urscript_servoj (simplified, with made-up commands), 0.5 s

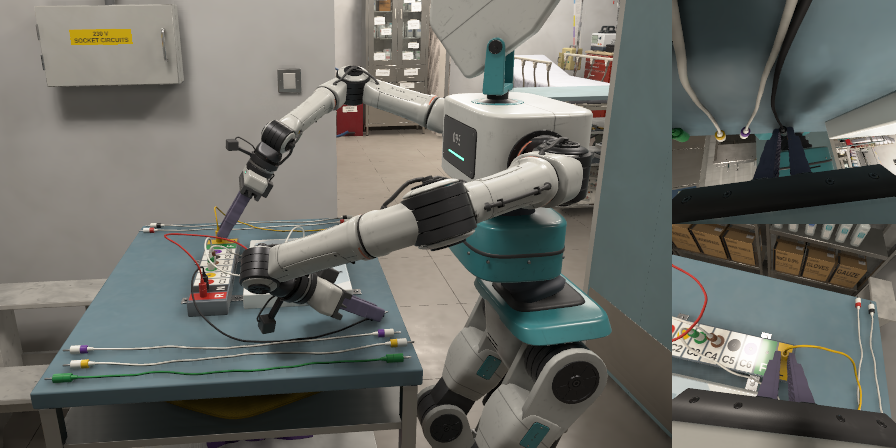R joints 111 34 -121 91 -102 53 -119, 640 -190 55, 54 2 -84, 5 -100 1, 13. L joints 92 38 -117 73 -33 101 -127, 353 189 18, -76 -38 -53, 44 -90 0, 13. Torso joints 333. Base. Camera 530 1158 523, -11 -94 -32, -99 12 -2
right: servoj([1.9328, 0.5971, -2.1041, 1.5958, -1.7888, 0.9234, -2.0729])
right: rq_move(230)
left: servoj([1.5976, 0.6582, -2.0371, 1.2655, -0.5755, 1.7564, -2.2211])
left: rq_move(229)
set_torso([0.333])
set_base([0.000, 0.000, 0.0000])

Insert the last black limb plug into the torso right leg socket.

right: servoj([1.9333, 0.5987, -2.1039, 1.5966, -1.7881, 0.9240, -2.0745])
right: rq_move(200)
left: servoj([1.5966, 0.6580, -2.0371, 1.2647, -0.5757, 1.7564, -2.2221])
left: rq_move(255)
set_base([0.000, 0.000, -0.0003])
